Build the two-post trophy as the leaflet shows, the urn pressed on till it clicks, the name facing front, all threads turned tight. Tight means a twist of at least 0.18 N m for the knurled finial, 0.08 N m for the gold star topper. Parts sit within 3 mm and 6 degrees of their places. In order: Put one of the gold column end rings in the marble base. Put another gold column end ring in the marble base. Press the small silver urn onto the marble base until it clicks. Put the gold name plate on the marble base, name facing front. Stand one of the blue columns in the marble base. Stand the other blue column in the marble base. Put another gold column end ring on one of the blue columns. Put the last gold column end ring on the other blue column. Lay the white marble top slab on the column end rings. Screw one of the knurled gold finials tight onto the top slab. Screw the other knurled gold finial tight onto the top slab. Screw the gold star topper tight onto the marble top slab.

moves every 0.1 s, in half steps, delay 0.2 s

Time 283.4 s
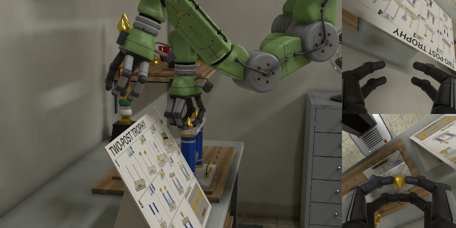C510 R511577609500600500435500424018t519484630i518518630m482505625r482494626e570538653 L471543541462592488530500405054t518535634i518465634m482466634r482535634e552532571

Ri500501500m500502500r500498500
Rt500499500i500501500m500503500r500497500
Rt500499499i500501499m500503499r500497499
Rt500496499i500503499m500505500r500495500
Rt500492500i500508499m500513503r500488503
Rt499492500i500509499m500513504r500487503
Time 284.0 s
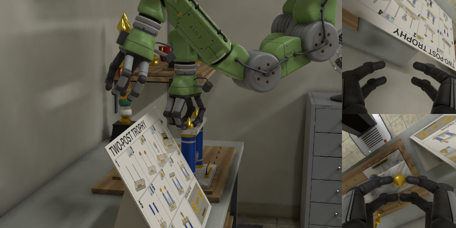C510 R510577610500600500435500424026t519480630i518522631m482509625r482490626e570538653 L471543541462592488530500405054t518535634i518465634m482466634r482535634e552532571

Rt499497500i500504500m500511504r500489503
Ri500499500m500507502r500494502
Rt500502500i500496500m500504501
Rm500502501r500498501
Rm500501501
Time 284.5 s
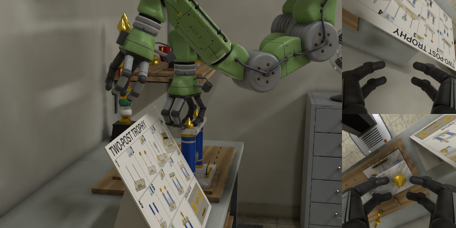C510 R510577610500600500435500424036t518475630i518527630m482523630r482477630e570538653 L471543541462592488530500405054t518535634i518465634m482466634r482535634e552532571

hold
hold
R500478502
R498456504
R498444506500496500500
R500446510500488500500
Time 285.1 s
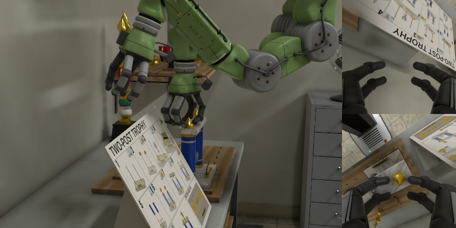C510 R510571610500600500435500424034t518476630i518525630m482524631r482476630e569536652 L471543541462592488530500405054t518535634i518465634m482466634r482535634e552532571

R493460524500474500500
R487478536500466500500
R491490526500476500500
R498496510500490500500
R502500502
